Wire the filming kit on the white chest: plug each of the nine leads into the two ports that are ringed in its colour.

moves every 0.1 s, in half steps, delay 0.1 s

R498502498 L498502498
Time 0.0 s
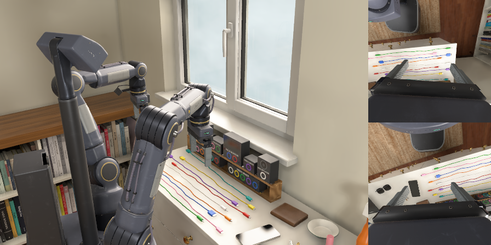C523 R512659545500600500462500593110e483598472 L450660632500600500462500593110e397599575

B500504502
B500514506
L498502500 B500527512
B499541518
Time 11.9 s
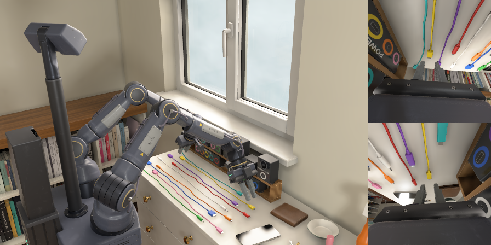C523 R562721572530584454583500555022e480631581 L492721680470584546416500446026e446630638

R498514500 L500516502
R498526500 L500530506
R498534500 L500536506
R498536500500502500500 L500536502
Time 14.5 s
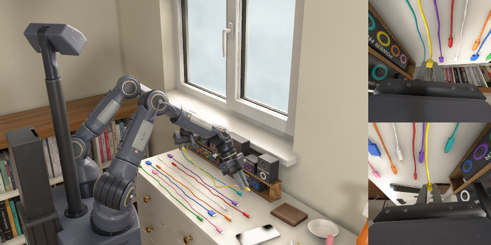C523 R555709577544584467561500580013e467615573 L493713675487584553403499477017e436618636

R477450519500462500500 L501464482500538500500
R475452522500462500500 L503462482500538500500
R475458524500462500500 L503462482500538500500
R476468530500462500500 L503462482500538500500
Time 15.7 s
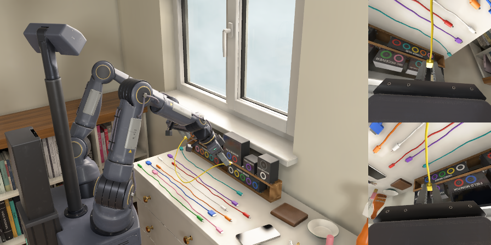C523 R540695601554584509483501599013e459602554 L499694666530584545417500555017e415606639

R505516554500462500500 L536518498500538500500
R515522555500462502500 L538524498500538498500
R519532551500464502500 L538532500500536498500
R520552537502476500500 L530552502500526500500
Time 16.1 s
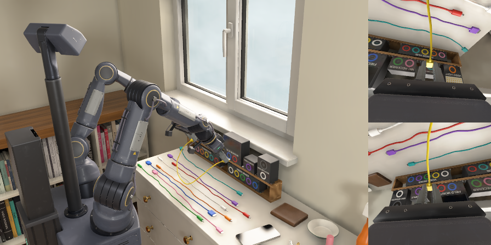C523 R541700614548584526452500588013e471606553 L509699666543584534438500579017e418610646

R517570523502488500500 L520570505500512500500e535532520
R513578513 L514578507
R511578509 L512576507
R508566505 L508566505
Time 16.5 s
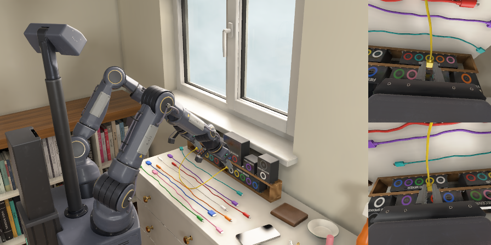C523 R545714619545584530445500584013e478614561 L514714667545584530445500584017e427617648

R506550504 L506550502
R504528500 L502526500
L498510500500502500500
R498500498
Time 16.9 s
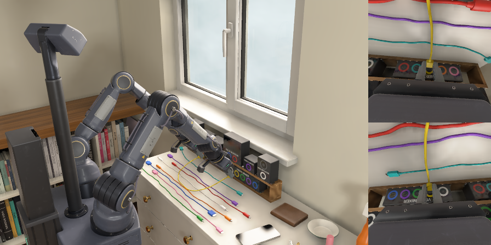C523 R547723620545584530445500584013e480618565 L515722668545584530445500584017e431620647

L496502498500500500500
hold
hold
R506500504500500498500 L504502504
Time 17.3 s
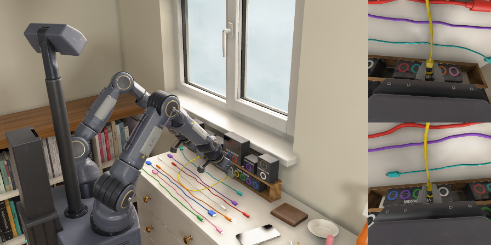C523 R547723620545584530445500584013e480618565 L515722668545584529446500584017e431620648

R515500509 L510500507
R515502509 L512502507
R510502507 L512500507
R506502506 L508500505502500498500
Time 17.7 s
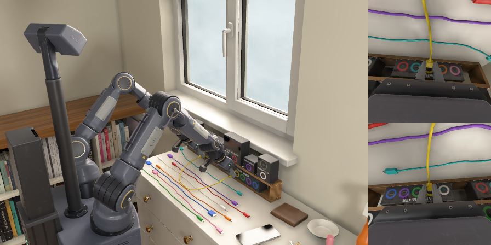C523 R549723622546584530445500584013e482619566 L517722669545584529446500584017e432622649

R510500507 L510500507
R515500509502500498500 L513498509
R519500511 L517498509502500496500
R521498513504500494500 L519496511
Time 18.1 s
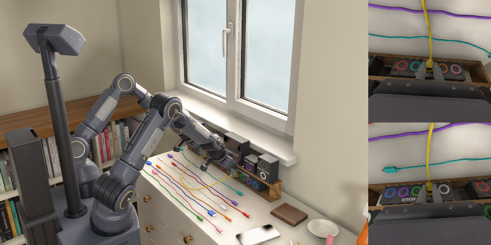C523 R550723622545584529445500584013e483620566 L518722670545584530446500584017e433623650

R523498515 L521496513
hold
L517496509504500494500
hold
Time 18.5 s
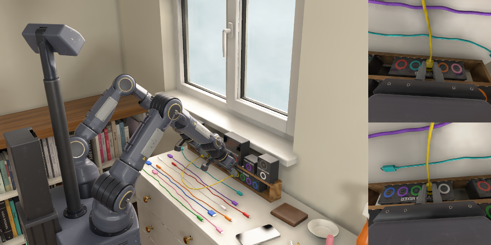C523 R551723623546584529445501584013e483621566 L519722671545584529446500584017e433624651

hold
R506500504504500498500 L506498502502500496500
R496502498502500498500 L496500496
R494502496 L494500494500500498500
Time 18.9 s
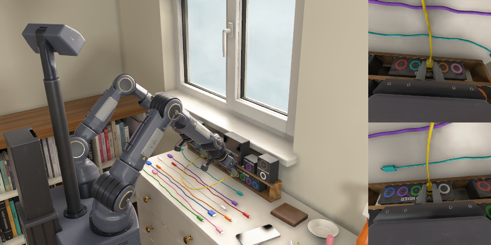C523 R551723623545584530445500584013e483620566 L519722671545584530446500584017e433623650

hold
L496500496500500500500
hold
hold
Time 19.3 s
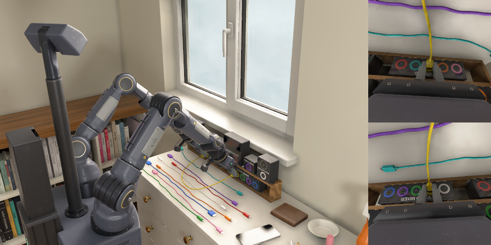C523 R551723623547583530445500584013e482620567 L519722671546584530446500584017e433623649

R496502496500500502510 L496500496500500500510
R496502496500500502507 L496500496500500500507
hold
hold
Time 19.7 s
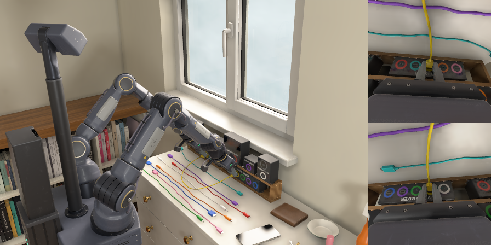C523 R551723623546583530445500584013e482620566 L519722671546584530445500584017e433623649

hold
hold
R498498498 L498500498
R490486493 L490486493
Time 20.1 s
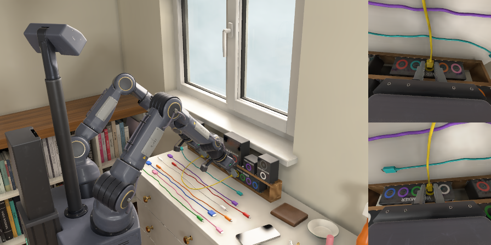C523 R550723622546584530445500584020e482620566 L519722670546584530446500584024e432623649

R481468487 L479466487
R471442482 L469442480
R467426478500500500507 L465426478500498500508
R466416474500504500500 L455416487500494500500
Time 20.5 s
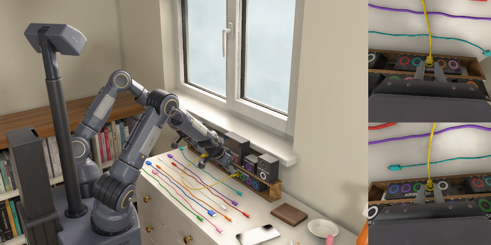C523 R546714619546584530445500584020e476612559 L514713668546584530445500584024e424615648

R470416472500512500500 L448418499500486500500
R480440473500522500500 L441442524500476500500e440468498
R492468472498532500500 L441468548500468500500
R501488476498536500500e469494518 L452492565500464502500
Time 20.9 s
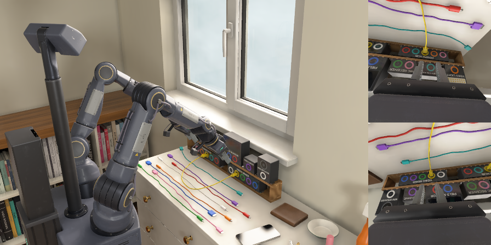C523 R541699614549584525455500589027e466605555 L503698670542584536435500576032e412608647

R503492478500536500500 L462502570500462502500
R504494474500538500500 L471510576500462500500
R505496476500538500500 L477514580500462500500
R509502479500536498500 L479516581500462500500
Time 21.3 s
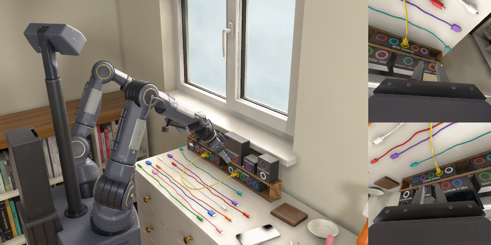C523 R542697609553584510481500598027e461605560 L496698685530584545417500556032e413609648

R515506483500536498500 L481518579502462500500
R517508481500536500500 L481528579502464500500
R519510483500536500500 L480544573500466500500
R519512481500536500500 L485570549500476500500
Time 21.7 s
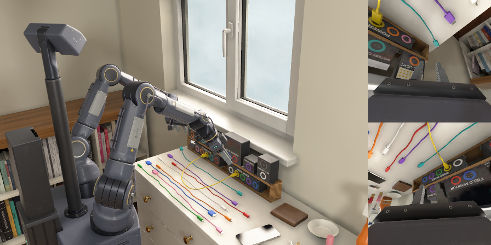C523 R545698605554584496508500600027e460609568 L492703703517584552405500531032e420615651

R517512483500536500500 L493588520
R517510481500536500500 L498578504502498500500
R517510483500536500500 L498554498
R517510483500536500500 L500526496
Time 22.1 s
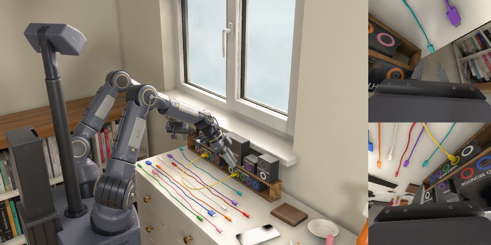C523 R549700602551584481534500594027e462614575 L491719708512584553403499524032e428621653

R517512483500538500500
R515524483500536500500
R513542483500532500500 L498500498
R509568487500522498500
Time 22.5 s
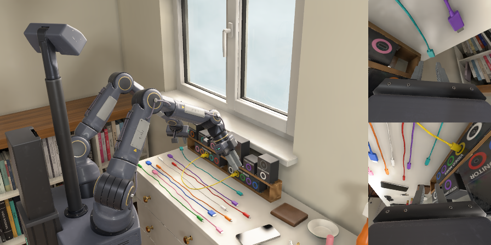C523 R553704599544584469557501582027e467622581 L491721708513584553403499524032e429622653

R504586494500512498500
R500578496
R500554498
R500526498
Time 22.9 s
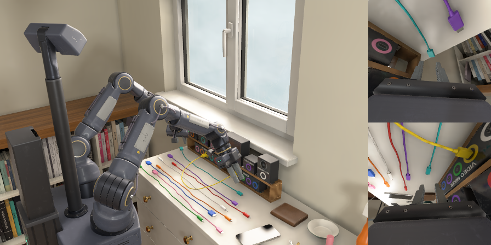C523 R554719598542583465564500577027e470630587 L491721708513584553403499524032e429622653

R498510498
hold
hold
hold
hold
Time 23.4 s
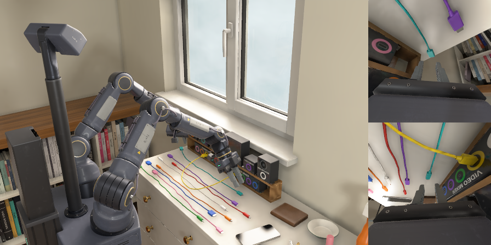C523 R554721598542583465563500577027e470631587 L491721708513584553403499524032e429622653

hold
R500500498 L500500498
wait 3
R498514498 L498514500
R498528498 L498526500
R500536498 L498534500e509514509
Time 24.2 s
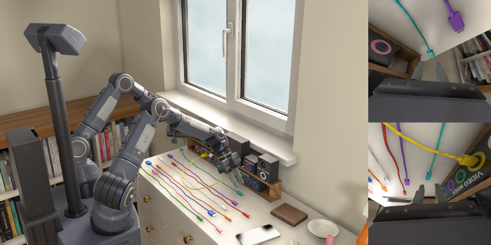C523 R554723598542583465564500577027e470632588 L491723708513584553403499524032e430623653

R500536498 L500536498500500498500
R498532498502502502500 L498534498
R498530496 L498530498
R500518496 L498516498
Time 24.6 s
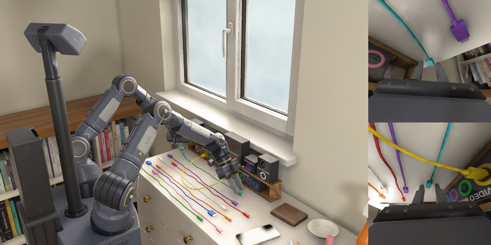C523 R554730598541584465564500577027e472636590 L491730708513584553403500524032e433626654

R498508498
hold
R498502500500500500473 L500502498500500500468
hold
hold
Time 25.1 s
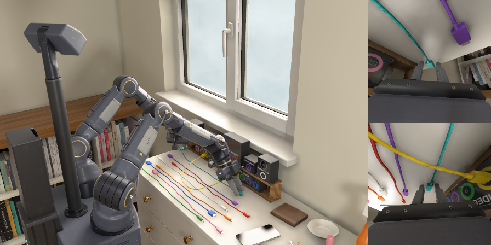C523 R554731597541584465564500576027e472636590 L491731708513584553403500524032e433627654

L500502498
hold
hold
hold
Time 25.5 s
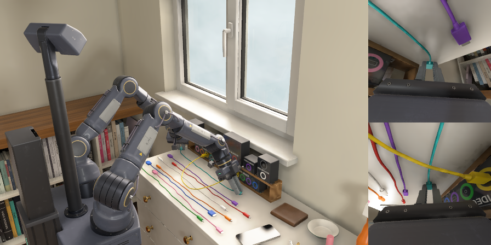C523 R554731598541584465564500577013e472636590 L491731708513584553403500524017e433627654

hold
R500502496500500500510
R500502496500500500504
hold
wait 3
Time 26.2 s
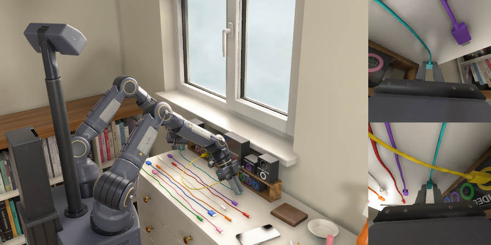C523 R554731597541584465564500577017e472636590 L491731708513584553403500524017e433627654

R498502500
R496500502
R494500502
R494502502
hold
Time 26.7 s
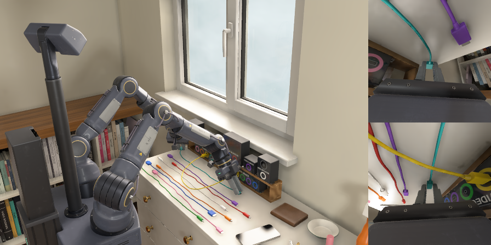C523 R553731598541584465564500577017e472636590 L491731708513584553403500524017e433627654

R498502500
R498502500500500500483
hold
hold
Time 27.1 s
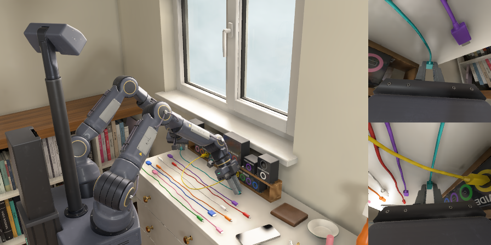C523 R553731598541584465564500577016e472636591 L491731708513584553403500524017e433627654

hold
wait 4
R498504496
hold
hold
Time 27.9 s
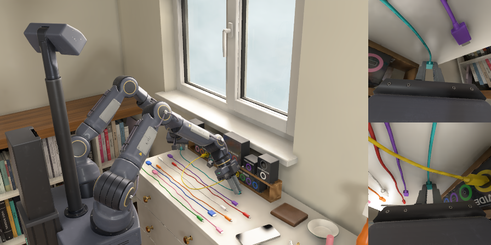C523 R553731598542584465564500577013e472636591 L491731708513584553403500524017e433627654

R494482498 L498482496
R490460501500498500500 L497458488500502500500
R484442505500486500500 L496430470500508500500
R480438507500474500500 L493414454500516500500
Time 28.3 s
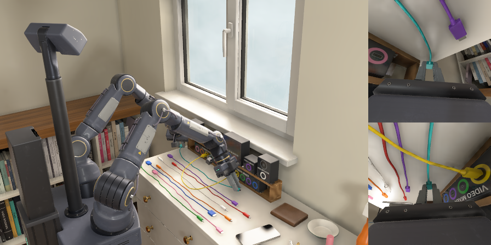C523 R551724599543584467561500579013e469631588 L490723705514584552404500526017e428621652

R478444507500468500500 L490408440500522500500
R478456505500464500500 L488414435500526500500
R480462507500462500500 L492418430500530500500
R480462507500464500500 L497424424500530500500
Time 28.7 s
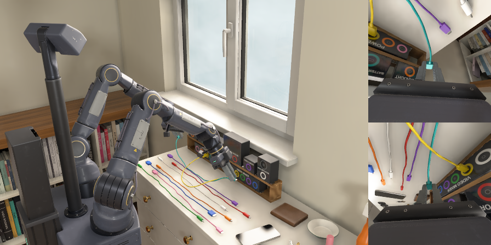C523 R547713601550584479539500592013e462619581 L489704692525584549410500544017e413609647

R480462507500464500500 L511438413500532500500
R480462505500462500500 L528458404500534500500
R480462507500462500500 L542484401500532502500
R478462507502464500500 L554504402500530502500
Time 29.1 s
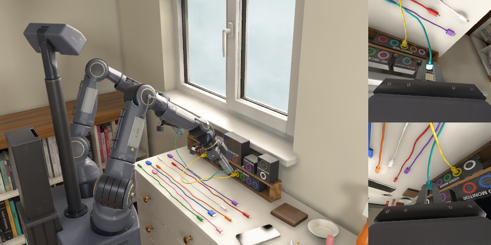C523 R543704603554584493512501599013e459610570 L494694673535584542423500564017e407604643

R478462507502464500500 L567516412500530500500e538514498
R478460507500462500500 L578520425500532498500
R479466509500464500500 L581532457500528498500
R479472513500464500500 L583544481500524498500
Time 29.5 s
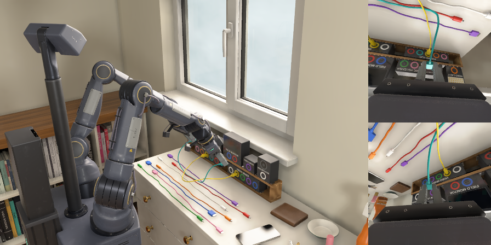C523 R539697604554584506488500599013e458605561 L507697659542584534437500578017e414607643

R479486519500462500500 L560560498500516500500
R480496525500462500500 L532572504
R482508531500464500500 L512578507500502498500
R484516535500466500500 L506574506
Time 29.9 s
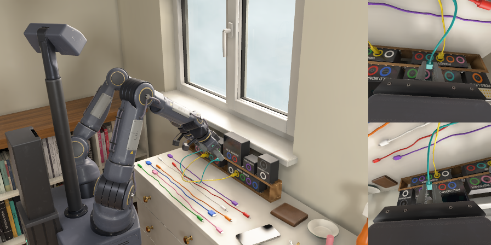C523 R534695610550584522459500591013e461601550 L519712658545584530445500584017e430617644

R488518529500472500500 L504564506
R491512519500480500500 L504548504
R493506508 L500526500
hold
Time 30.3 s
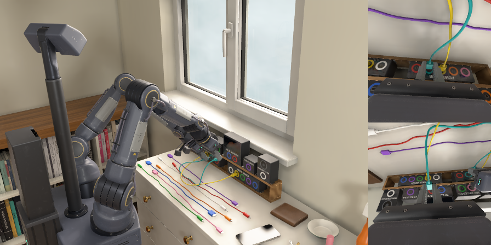C523 R533697615546584529445500584013e465602549 L520722659546584530445500584017e435621643

hold
hold
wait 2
L504502504
L508502507
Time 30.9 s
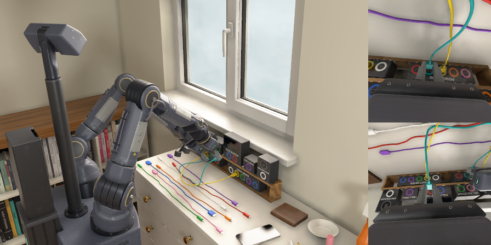C523 R533697615546584529446500584013e465602549 L520722659546584530445500584017e436621643

L511502509
L510500507
L510502505
L510500507
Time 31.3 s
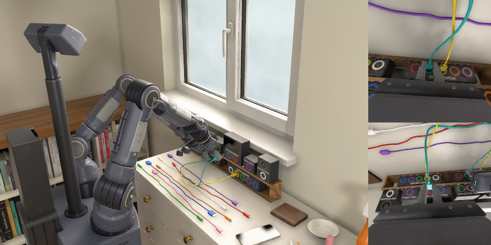C523 R533697615546584529446500584013e465602549 L522723661546584530445500584017e437623644

L512498507502500498500
L515498509
L517498511504500496500
L517496511
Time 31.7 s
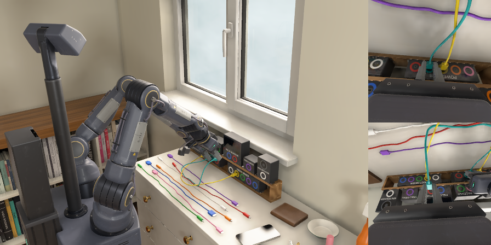C523 R533697615546584529446500584013e465603549 L524723662545584530445500584017e437624645

hold
hold
L506498504502500496500
L496500498500500496500
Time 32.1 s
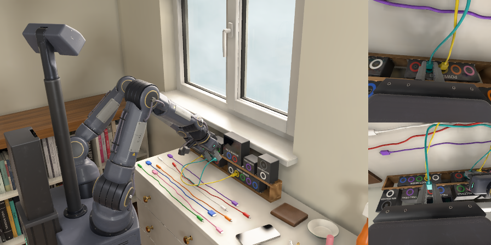C523 R532697615546584529446500584013e465603549 L524723662545584530445499584017e437625645

L496502496
hold
L496500496
hold
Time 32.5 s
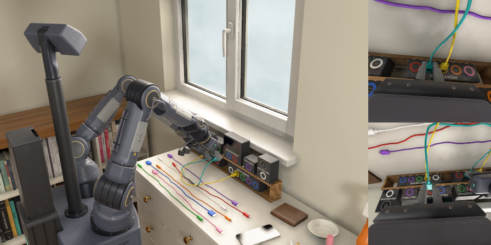C523 R533697615546584529446500584013e465602549 L524723662546584530445500584017e437624644

L496500498500500502510
L496500498500500502507
hold
hold
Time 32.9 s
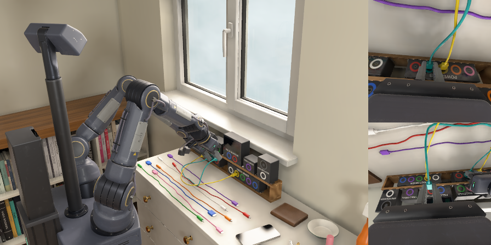C523 R533697615546584529446500584013e465602549 L524723662545584530445500584017e437624645

hold
hold
L498500498
L490484493
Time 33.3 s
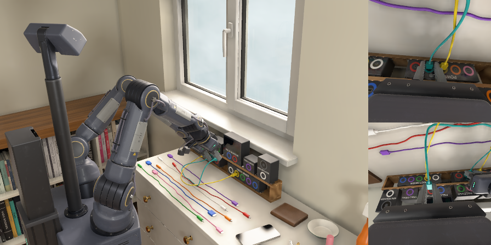C523 R533697615546584529446500584013e465602549 L523722662545584530445500584024e437624645

L479464485
L469438480
R496500500 L463422478e438452504
R489502515 L449414489500496500500e424450507
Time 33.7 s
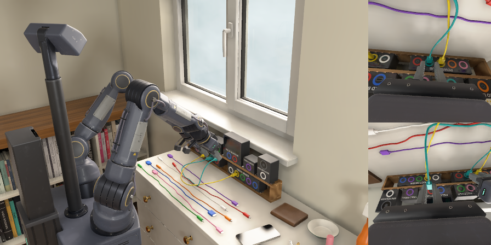C523 R533697615546584529446500584013e465602549 L518710658546584530446500584024e428616644

R478502533 L436424506500492500500
R463502556 L424454533500486500500
R451500575 L411478556500482500500
R445500584 L404494568500478500500
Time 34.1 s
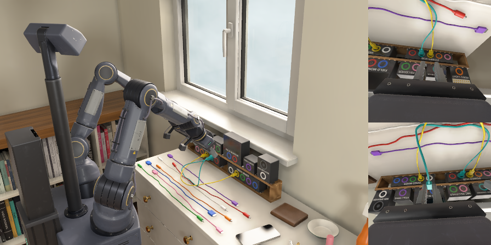C523 R526697626546584529446500584013e461604557 L502699664543584534438500579024e412607645

R445500586502498500500 L404496570500478500500
R445502586 L406496568500478500500
R445502586 L406496568500478500500
R443502586 L406498568500480502500
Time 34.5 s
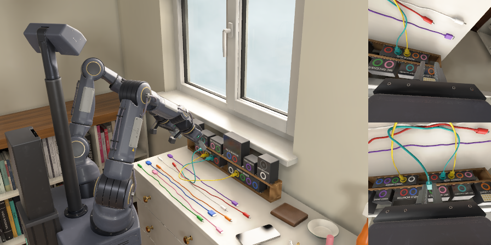C523 R515697644545584530445500584013e455608569 L483698679537584540426500568024e398603645

R447502585 L406498566500480502500
R461504589 L406496566500478500500
R479510589 L406496566500478500500
R503524580 L408496566500478500500
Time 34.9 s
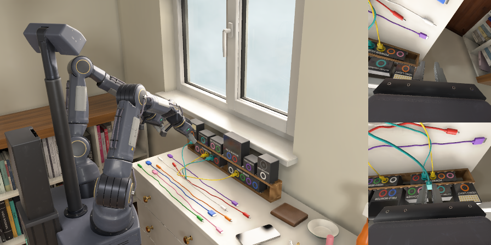C523 R506698664545584530445500584013e452616581 L462697694531584545417501556024e386601644

R522534565 L415498559500480502500
R529536540 L433498546502486502500
R523530519 L454498529502490500500
R512516505 L475498514
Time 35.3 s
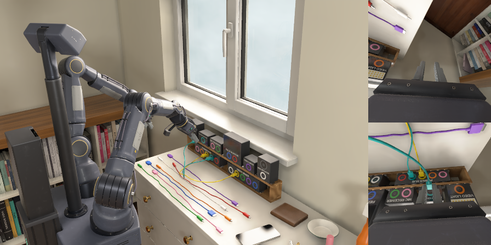C523 R511705674545584530445500584013e455625589 L449696704526584548412500547024e381601643

R504506500
hold
hold
hold
hold
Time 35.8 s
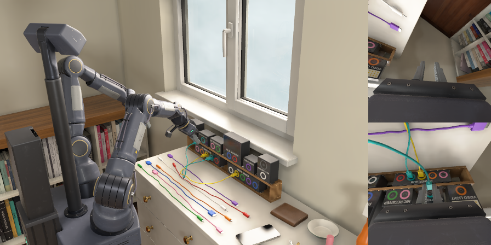C523 R512706674545584530445500583013e456627590 L447696705525584549411500545024e379601643

R500498496 L502502496
hold
hold
hold
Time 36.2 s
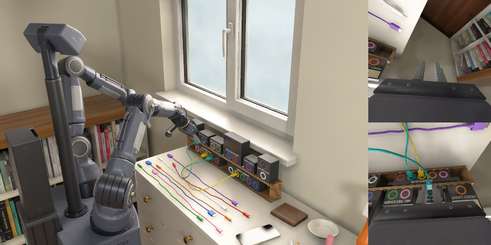C523 R512705674545584530445500583013e456627590 L447696705525584549411500545024e380601643

hold
R512502505
R523502513500502500500
R523502513
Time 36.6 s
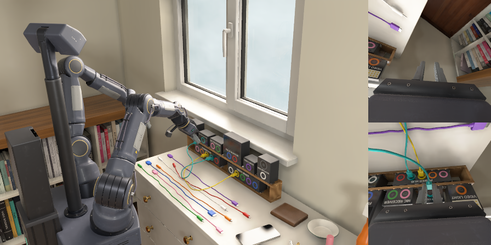C523 R513706675545584530445500584013e457627590 L447696705525584549411500545024e380601643

R514500507
R510498505
R510498505502500498500
R512498505
